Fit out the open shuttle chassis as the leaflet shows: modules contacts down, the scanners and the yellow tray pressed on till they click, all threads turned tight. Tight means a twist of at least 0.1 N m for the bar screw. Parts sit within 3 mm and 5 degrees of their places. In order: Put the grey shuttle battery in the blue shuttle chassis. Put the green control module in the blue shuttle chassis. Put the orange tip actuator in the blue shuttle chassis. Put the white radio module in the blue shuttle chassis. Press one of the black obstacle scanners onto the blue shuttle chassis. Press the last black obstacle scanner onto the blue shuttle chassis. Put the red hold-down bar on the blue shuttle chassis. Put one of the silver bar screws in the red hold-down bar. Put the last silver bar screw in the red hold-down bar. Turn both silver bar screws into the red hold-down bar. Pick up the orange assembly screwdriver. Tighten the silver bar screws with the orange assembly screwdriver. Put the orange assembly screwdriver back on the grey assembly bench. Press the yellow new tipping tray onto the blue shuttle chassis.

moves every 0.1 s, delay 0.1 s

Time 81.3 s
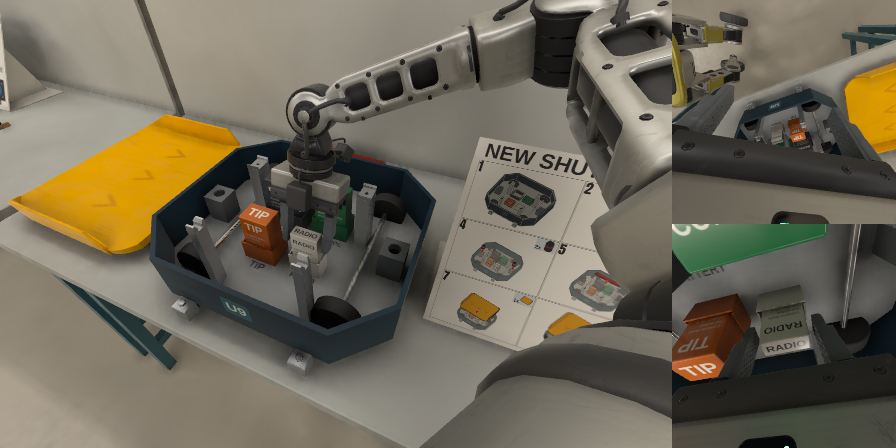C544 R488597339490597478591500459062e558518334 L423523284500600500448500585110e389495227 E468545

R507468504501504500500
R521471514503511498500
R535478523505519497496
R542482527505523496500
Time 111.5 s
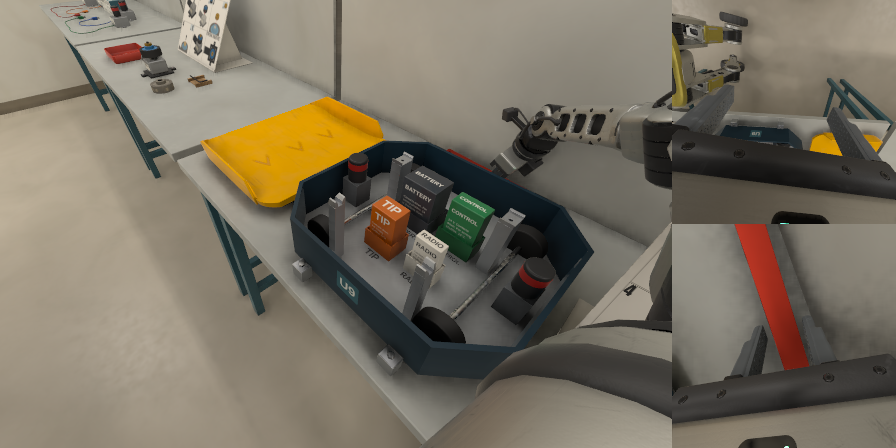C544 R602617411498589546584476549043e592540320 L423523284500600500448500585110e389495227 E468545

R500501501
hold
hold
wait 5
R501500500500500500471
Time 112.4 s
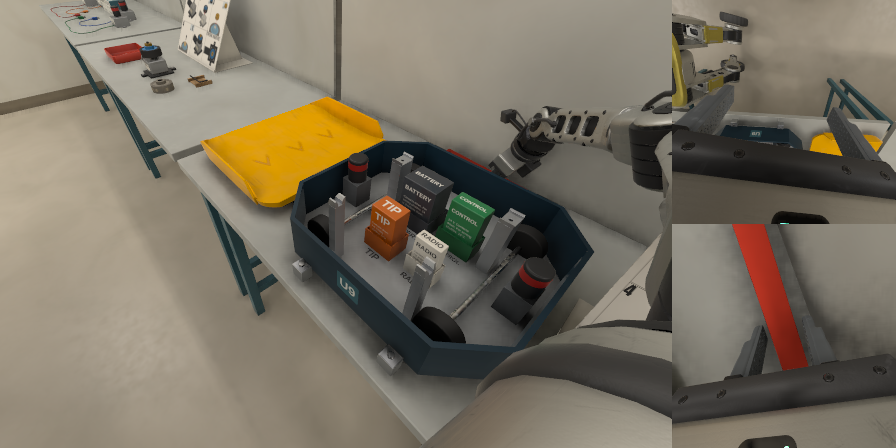C544 R602618411498589546584476549043e591541321 L423523284500600500448500585110e389495227 E468545

hold
R500501499
hold
R499499500
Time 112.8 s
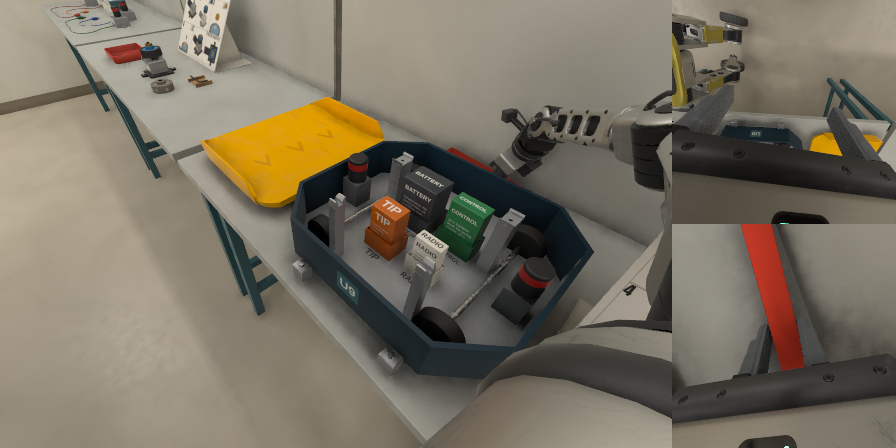C544 R602617411498589546584476549031e591541321 L423523284500600500448500585110e389495227 E468545

R499492500
R497481500
R492469499500499500500
R484461498500497500500
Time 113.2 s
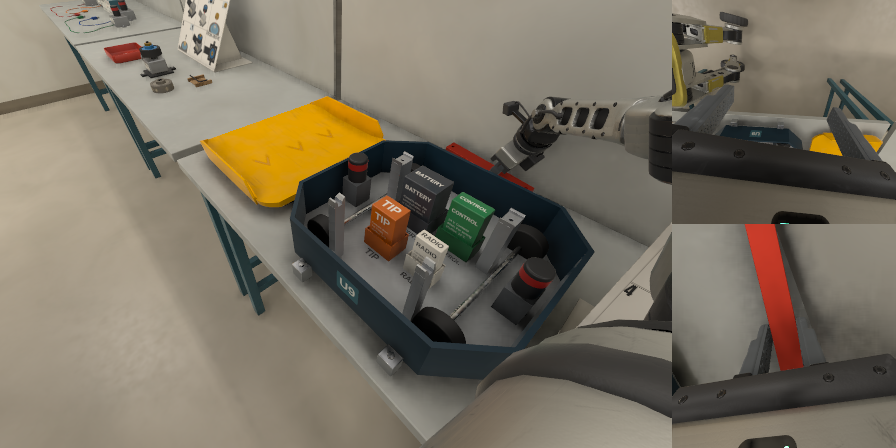C544 R601612411498589546584476549030e593538319 L423523284500600500448500585110e389495227 E468545

R475458497500496500500
R469459495501495500500
R466462493501494500500
R464464491500494501500
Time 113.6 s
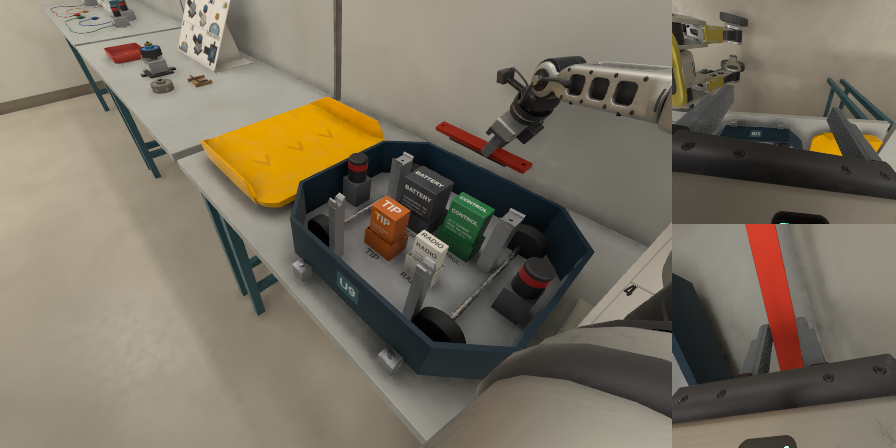C544 R588592409495589546579475556029e600531313 L423523284500600500448500585110e389495227 E468545

R461467488500495501500
R459471486500495500500
R458475484500494500500
R457478482500494501500
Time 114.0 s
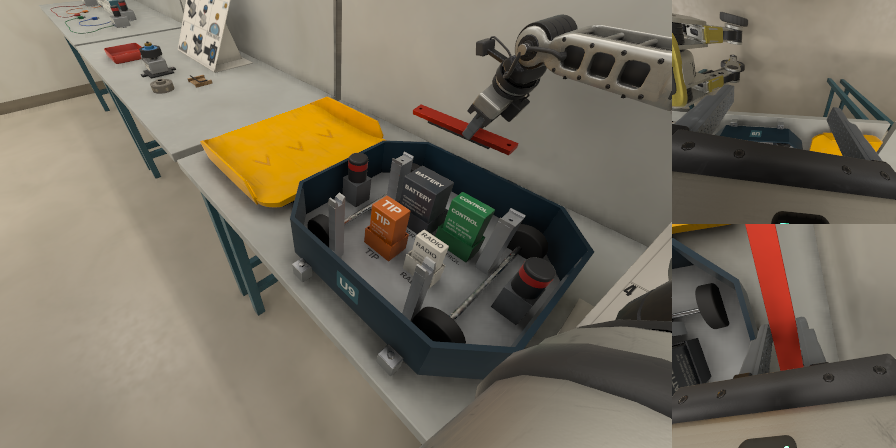C544 R570579403492589545574476562029e602529311 L423523284500600500448500585110e389495227 E468545

R456481480500495501500e500494500 Le500500500
R456483479500495501500
R455484478500494500500
R455488477500494500500
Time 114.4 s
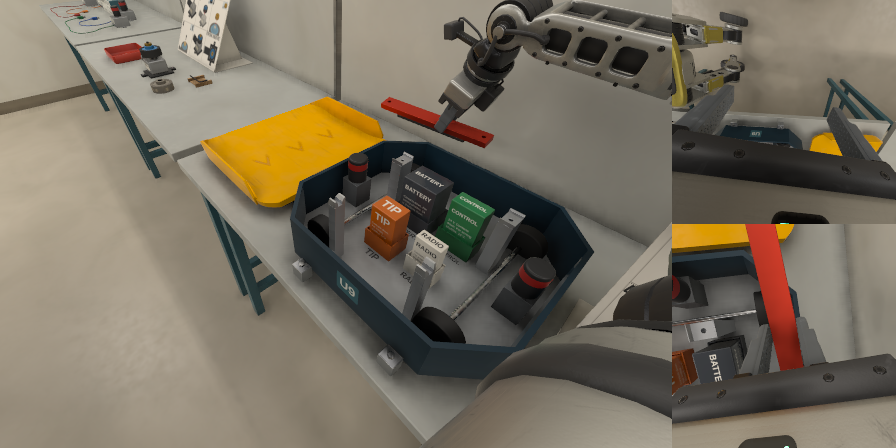C544 R553572395488589544570476567029e601528312 L423523284500600500448500585110e389495227 E468545

R455489477500494501500
R456491476500495501500
R455492476500495500500
R458494477500495500500e487491511
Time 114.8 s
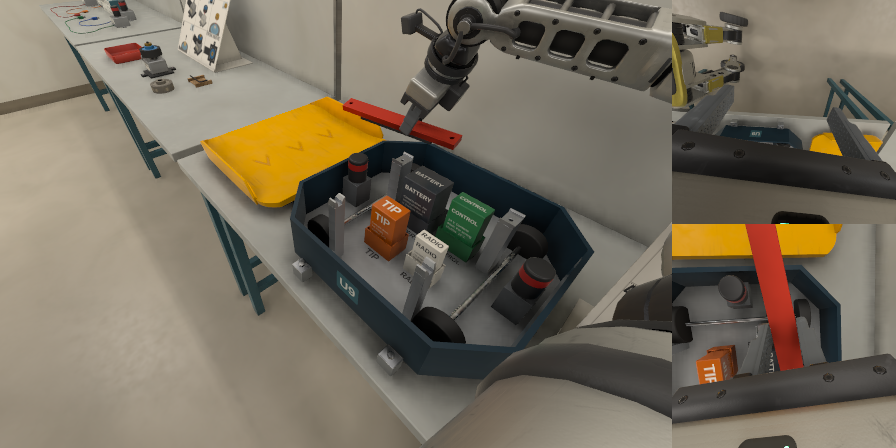C544 R531568383484589543564476573029e596525316 L423523284500600500448500585110e389495227 E468545

R462495479500495500500
R471495483500496501500
R481497489
R490498494
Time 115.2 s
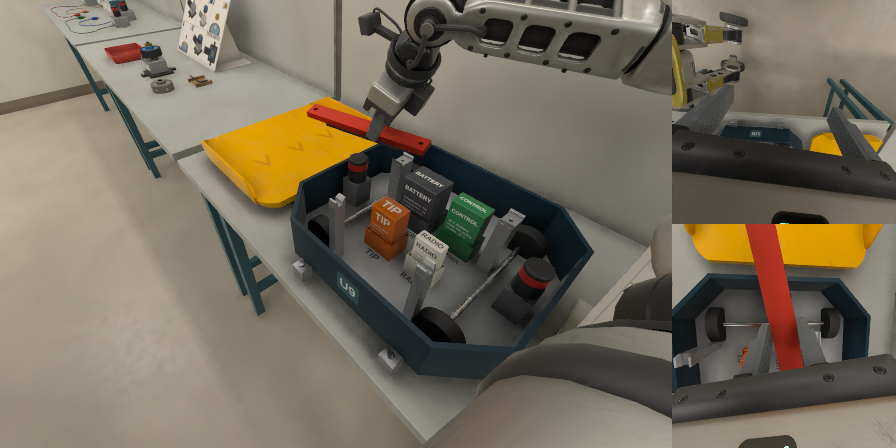C544 R517566376482589542560476577029e591523320 L423523284500600500448500585110e389495227 E468545

hold
R499499500501499500500
R500499500
hold
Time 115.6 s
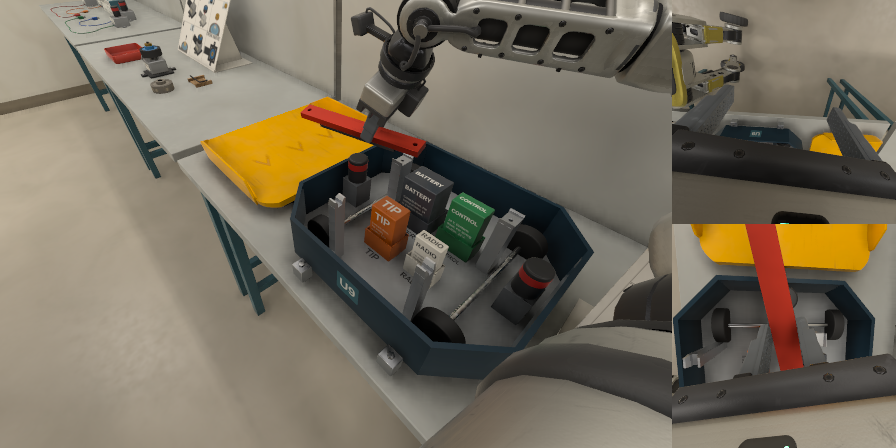C544 R516566376482589542559476577029e591522321 L423523284500600500448500585110e389495227 E468545

B500500495
B500500483
B500500466
R502499500 L501500501 B500500451
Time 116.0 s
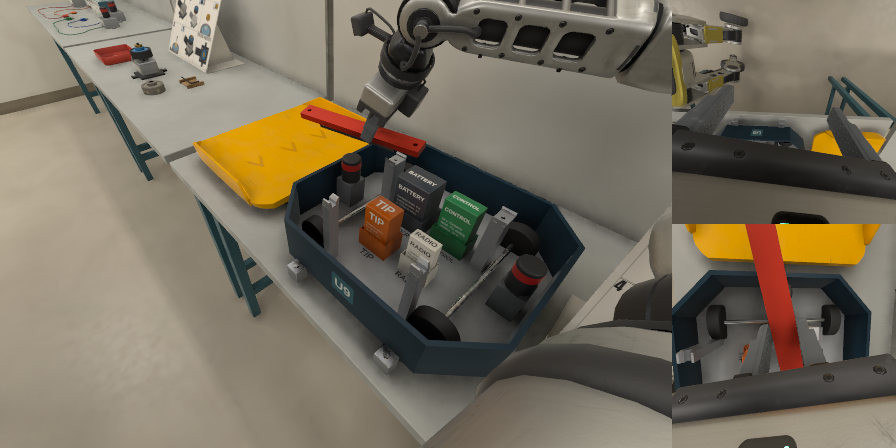C544 R517566376482589542559476577029e591522321 L423523284500600500448500585110e389495227 E468545

B500500441
R501499500 L501500500 B500500437
B500500440
B500500448
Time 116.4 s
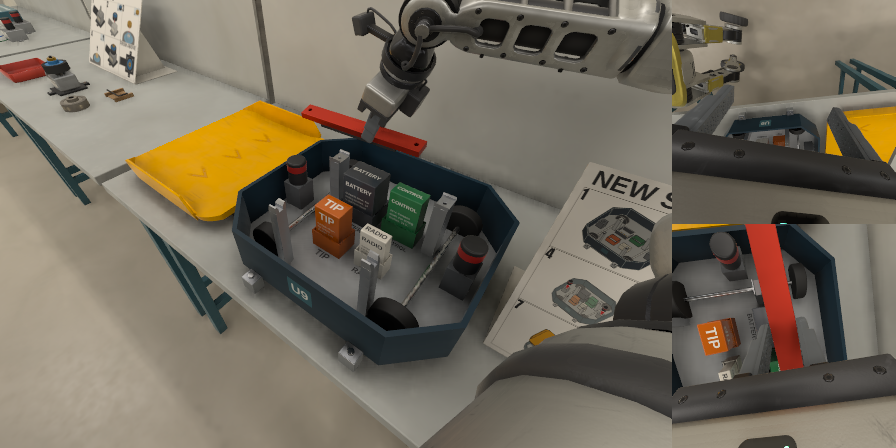C544 R517566376482589542559476577029e591523320 L423523284500600500448500585110e389495227 E468545

B500500461
B500500478
hold
R498499500 L499500499
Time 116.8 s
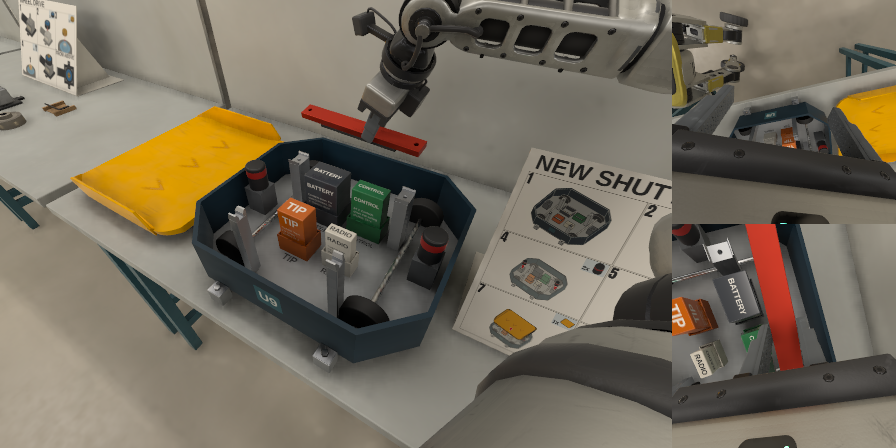C544 R517566376482589542559476577029e591523320 L423523284500600500448500585110e389495227 E468545

R498499500 L499500499
hold
hold
R498503493497498503500
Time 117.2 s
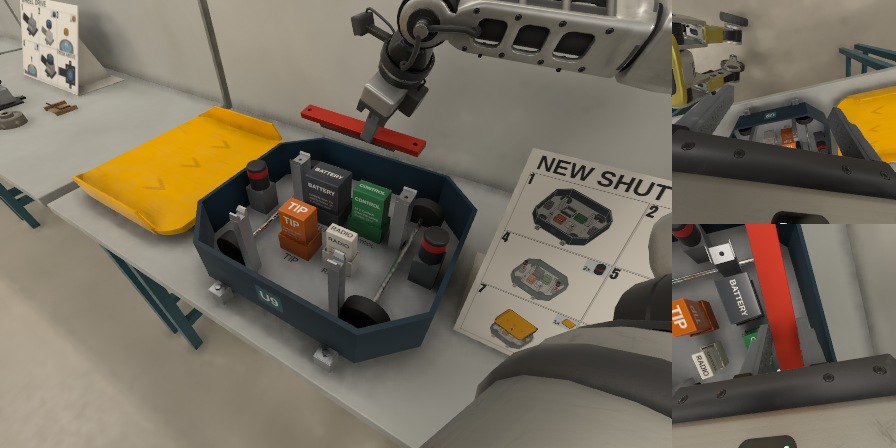C544 R516566376482589542559476577029e591522321 L423523284500600500448500585110e389495227 E468545

R495508484493497506500
R493514476489495509500
R491517473487494510500
R494516481491496507500
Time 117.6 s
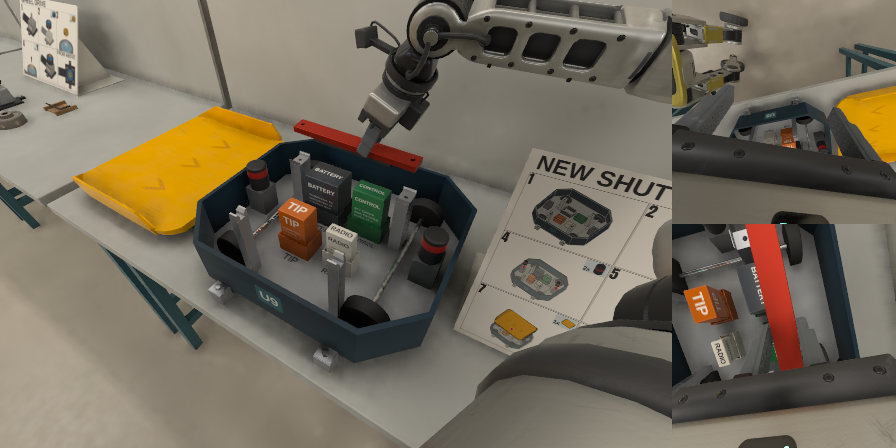C544 R513572366469591526555495583029e594525318 L423523284500600500448500585110e389495227 E468545

R498512492
R500507498
hold
hold
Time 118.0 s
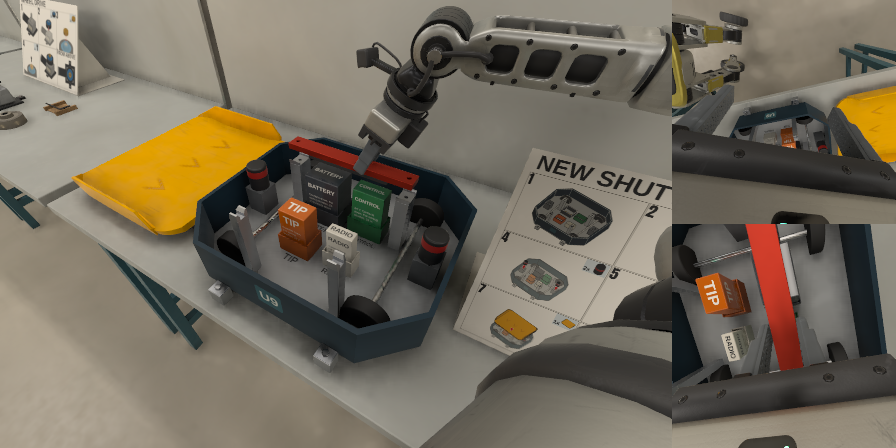C544 R513576364466591523554498584029e595526318 L423523284500600500448500585110e389495227 E468545

hold
R500499500
hold
R499499500
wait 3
R501502500499499501500
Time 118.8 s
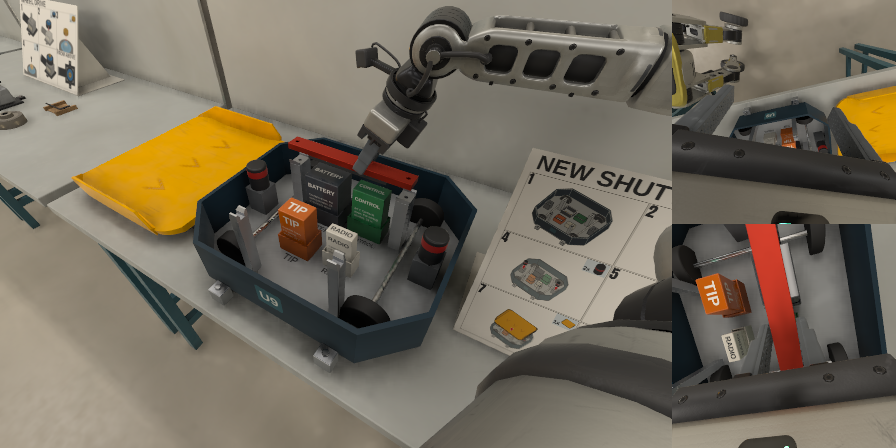C544 R512576365466591523554498584029e595526318 L423523284500600500448500585110e389495227 E468545

R501506500
R501508500
R501508500500500501500
R501508500
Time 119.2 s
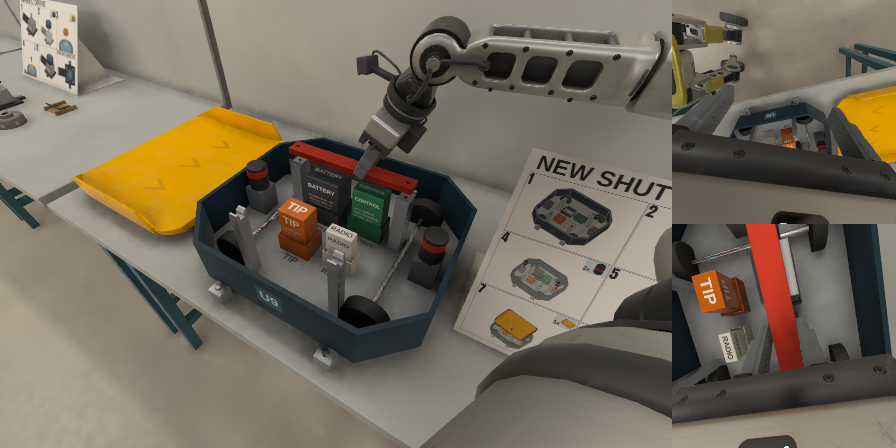C544 R513579365465591522553500585029e595527318 L423523284500600500448500585110e389495227 E468545

R500508500
R500507499500500500500
R500506499
hold
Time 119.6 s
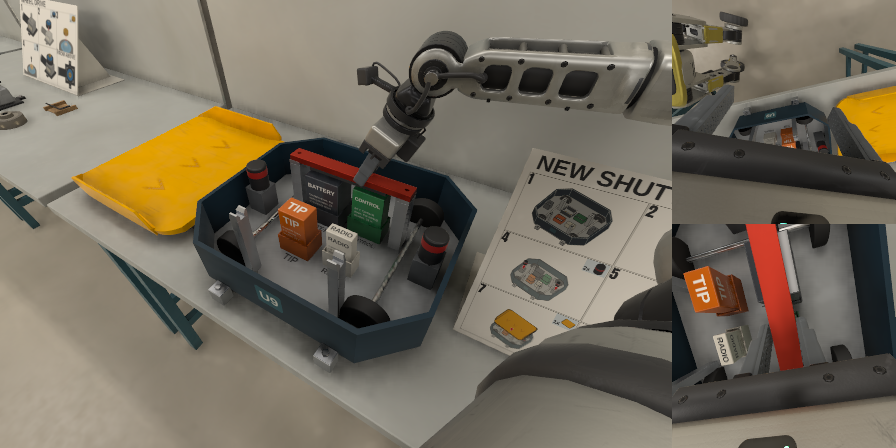C544 R513582364465591522553500585029e595528318 L423523284500600500448500585110e389495227 E468545

R500500500
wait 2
R500501500499500500513
hold
R500501500500500500500
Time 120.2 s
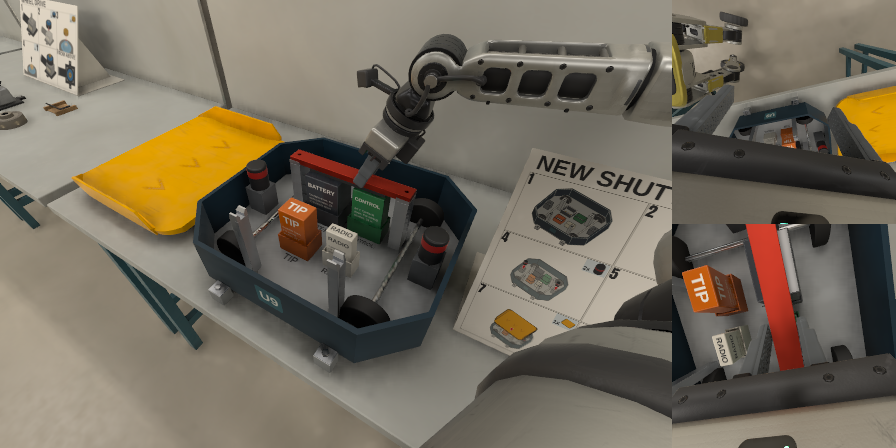C544 R513583365465591521553501585042e595528318 L423523284500600500448500585110e389495227 E468545

hold
R500495500
R500487500
R510483503499500499500
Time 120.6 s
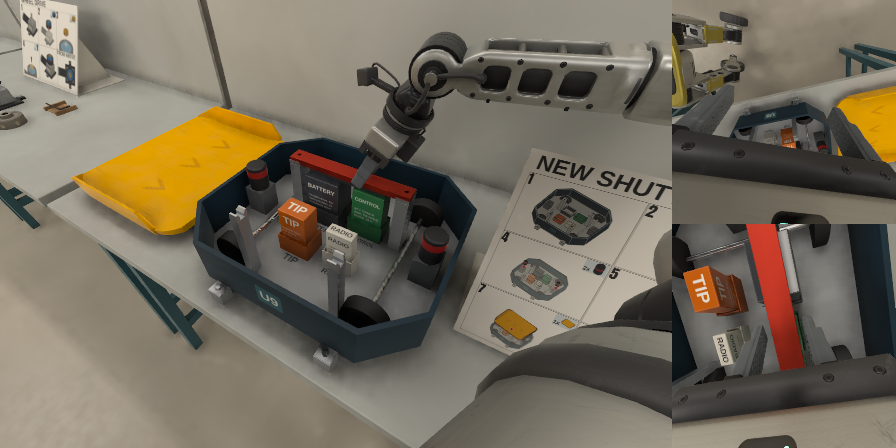C544 R513580365465591521553500585042e595527318 L423523284500600500448500585110e389495227 E468545

R526483509498501497500
R540488514498502496500
R549495517497502496500
R553500517496503495482
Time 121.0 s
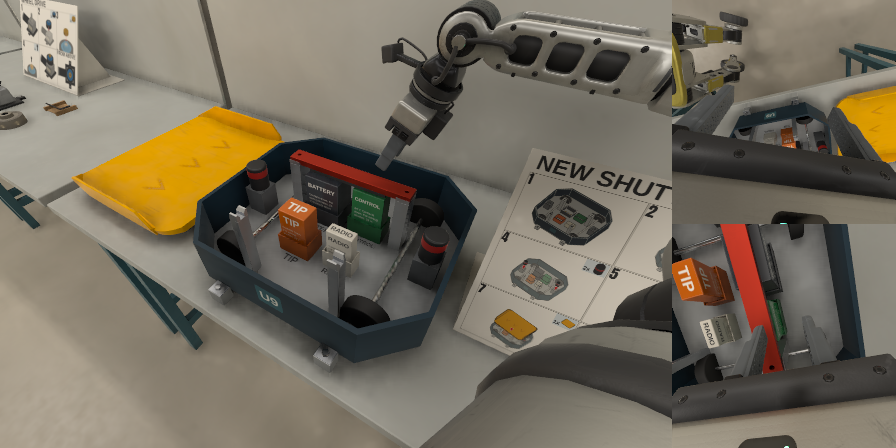C544 R529575370470594519555501583042e600528313 L423523284500600500448500585110e389495227 E468545

R553503515496503494500
R553504513497502494500
R553505511497502495500
R554507509497503495500
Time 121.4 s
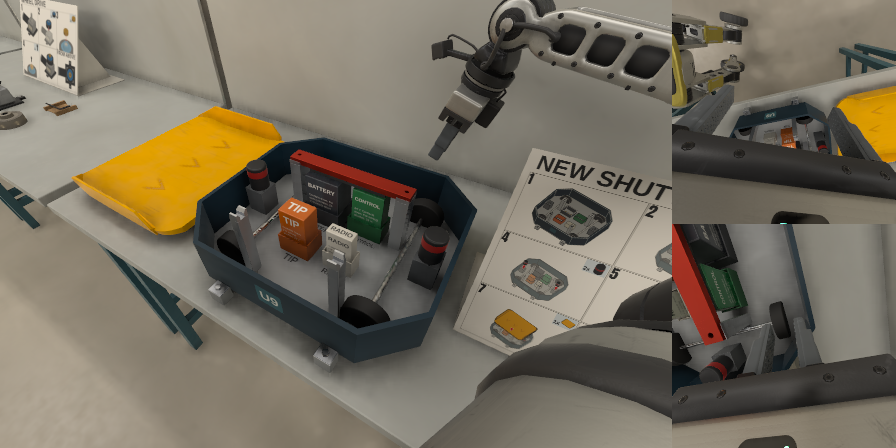C544 R550576375478596515558501581024e604529309 L423523284500600500448500585110e389495227 E468545

R554510506497503494500
R554513503496503494500
R553515500496503495500
R552518495497502495500
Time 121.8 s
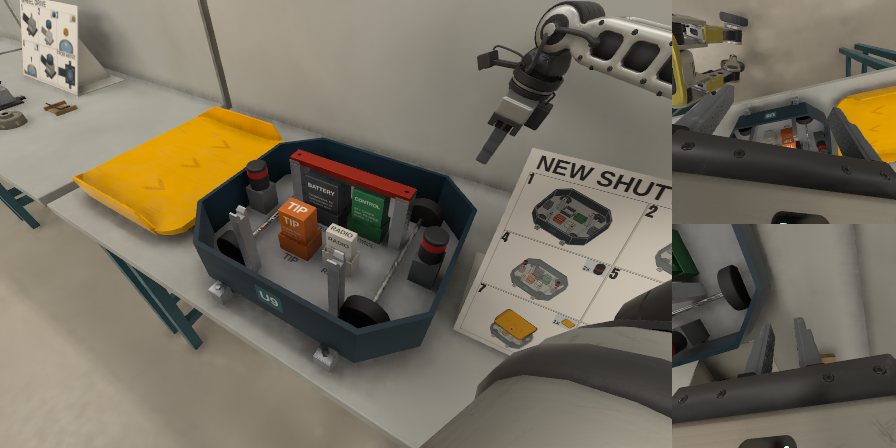C544 R577582377486599510562501578024e608530303 L423523284500600500448500585110e389495227 E468545

R551521491497502495500
R549523488496503495500e507506488 Le500500500
R546525485496503494500
R542526483496503495500
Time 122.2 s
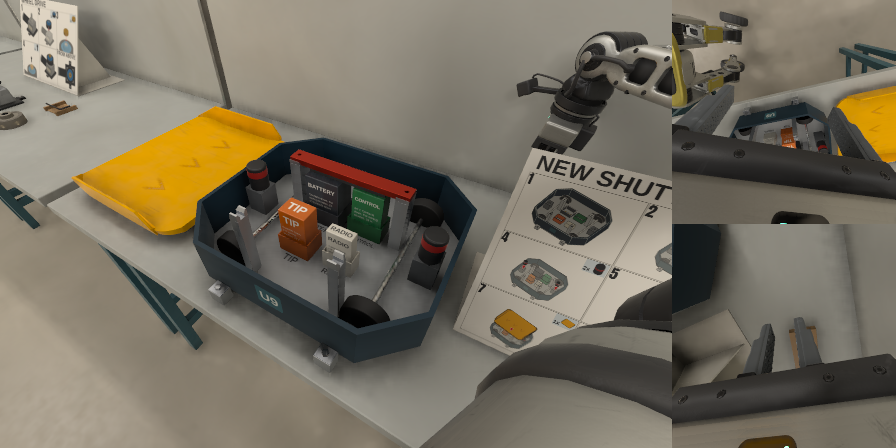C544 R598592372494600504565500576024e611533298 L423523284500600500448500585110e389495227 E468545

R538525482496502495500
R529519485497502496500
R519513490
R509507495
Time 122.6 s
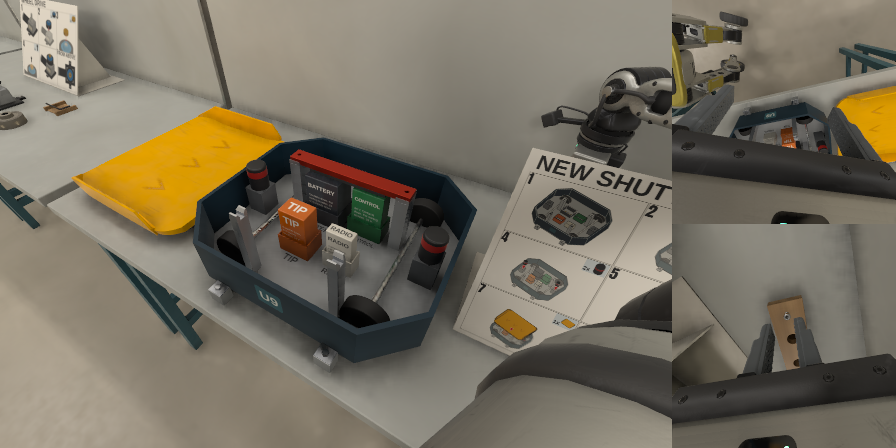C544 R612601365499600500567500574024e613533294 L423523284500600500448500585110e389495227 E468545

R504503498
hold
hold
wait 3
Re500495502
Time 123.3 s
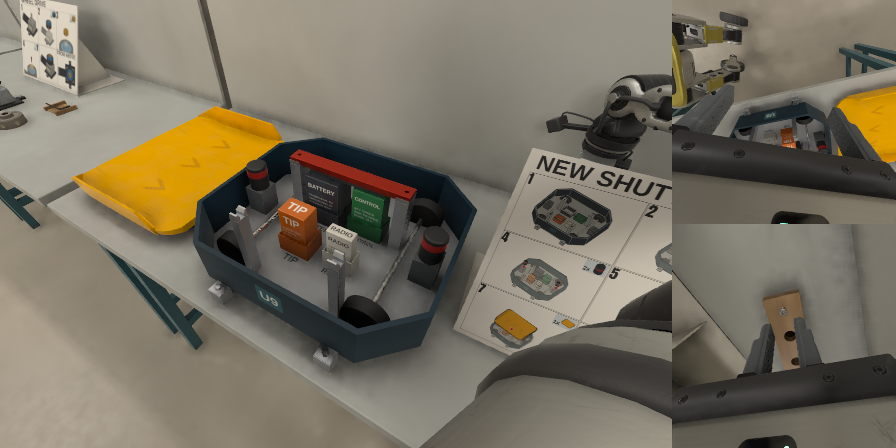C544 R613602364500600500567500574024e613533294 L423523284500600500448500585110e389495227 E468545

hold
Re499492502 Le501500500
hold
Re499493502 Le501500501
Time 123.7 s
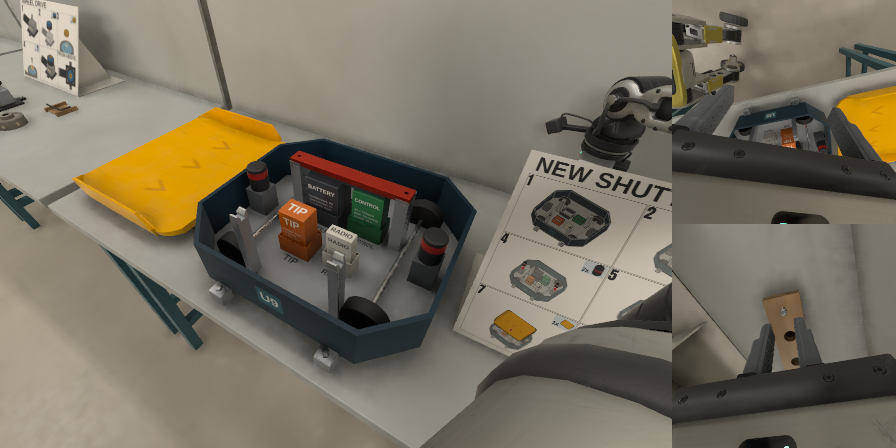C544 R613602364500600500567500574024e613530294 L423523284500600500448500585110e389495227 E468545

R500499500500500500500
Re499493502 Le500500500
hold
R500500500e498493502
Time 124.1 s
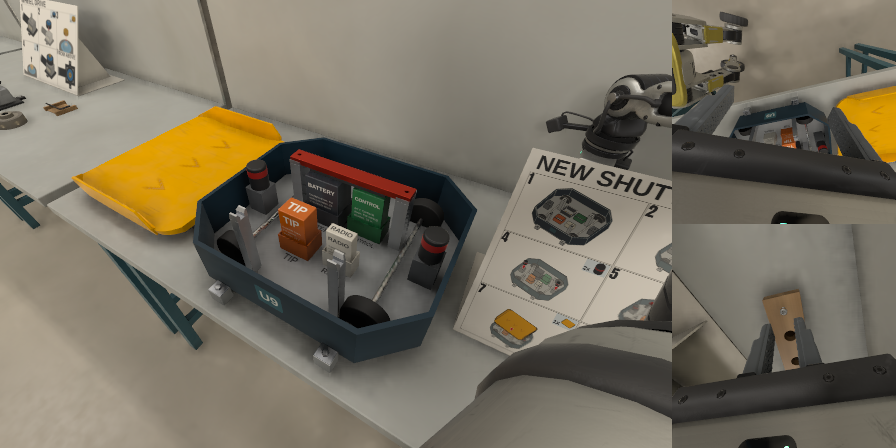C544 R613602364500600500567500574024e612527295 L423523284500600500448500585110e389495227 E468545

Re498492502
hold
Re498495501
hold
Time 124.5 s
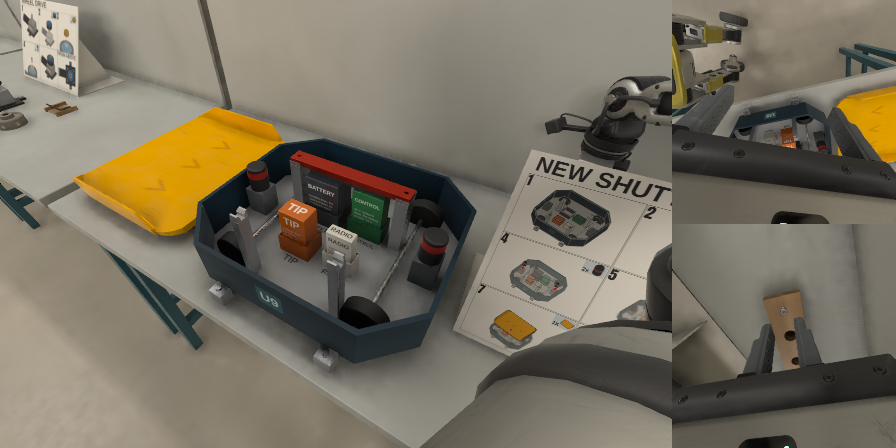C544 R612602364500600500567500574024e612525296 L423524284500600500448500585110e389496227 E468545

hold
hold
hold
R500508500
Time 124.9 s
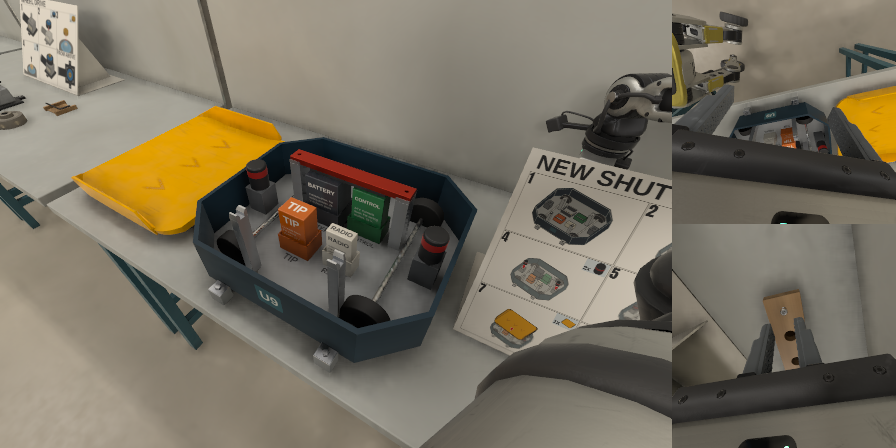C544 R612602364500600500567501574024e612524296 L423523284500600500448500585110e389495227 E468545

R501517500
R501524500
R500526500500500499500
R500520501
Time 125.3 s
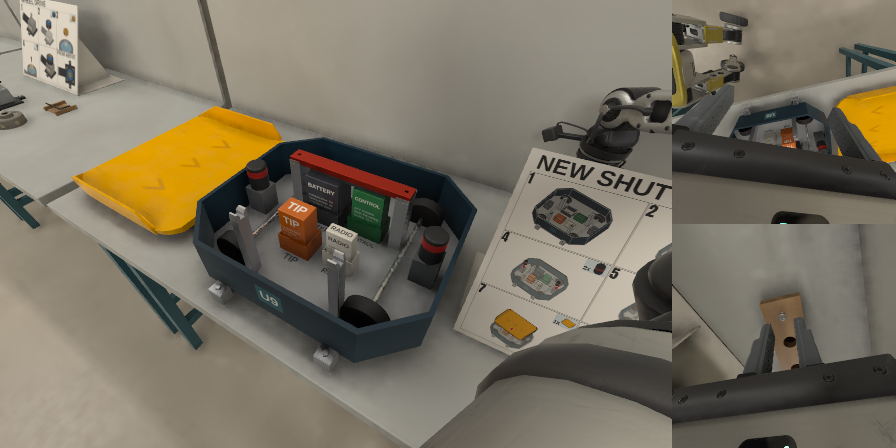C544 R613610364500600499567501574024e610527299 L423523284500600500448500585110e389495227 E468545

R500512500
R500505500
hold
R500500500
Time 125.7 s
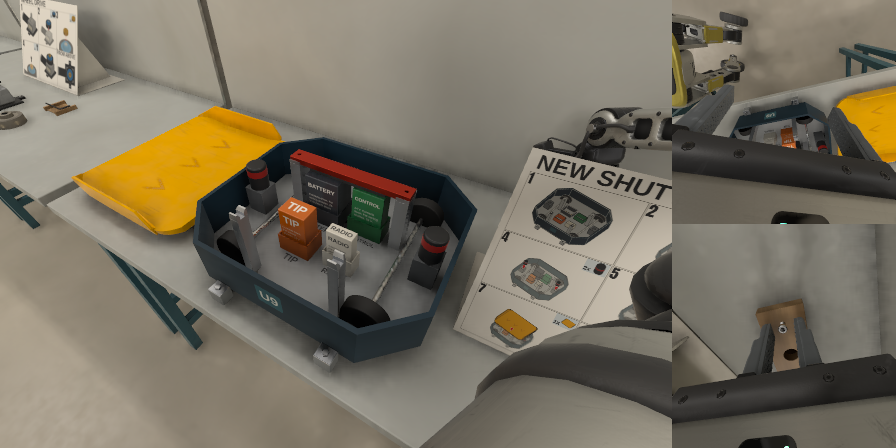C544 R613614364501600500567500574024e610528300 L423523284500600500448500585110e389495227 E468545

hold
hold
R500500500500500500476
hold
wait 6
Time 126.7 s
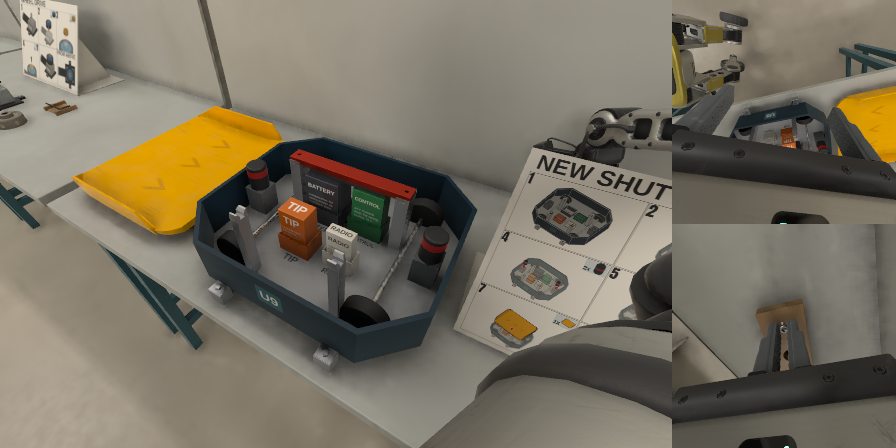C544 R613614364501600500567500574010e610528300 L423523284500600500448500585110e389495227 E468545

R500499500
R500492500
R499483500
R493475501
R483471502500499500500
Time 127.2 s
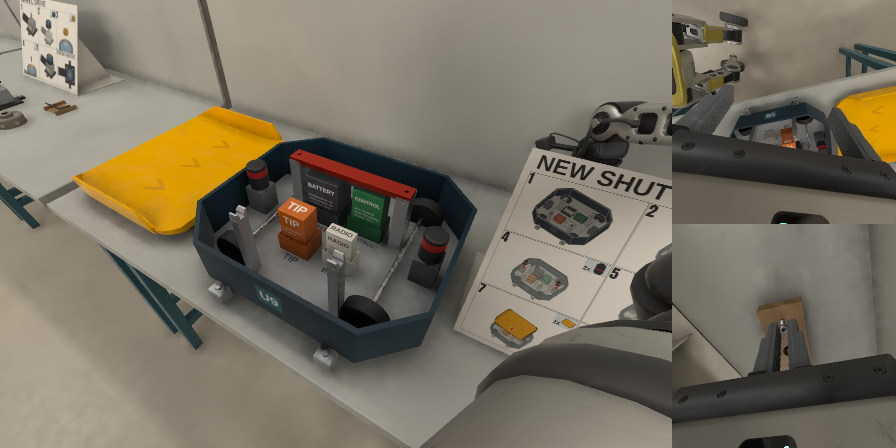C544 R612609365501600500567500574010e611526298 L423523284500600500448500585110e389495227 E468545

R469472504
R457475506500498500500
R451477507
R450478507500498501500
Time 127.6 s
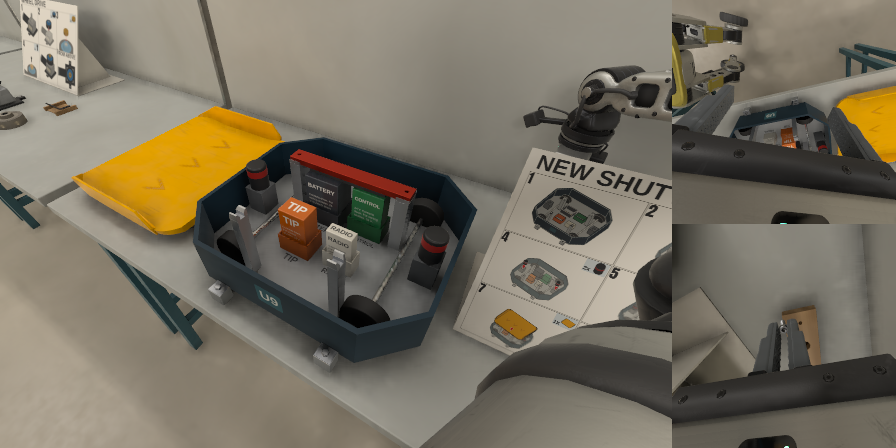C544 R597597367501600500565499576010e610526299 L423523284500600500448500585110e389495227 E468545

R450478507500498501500
R450479507500498500500
R450481507499498500500
R449482507499498500500
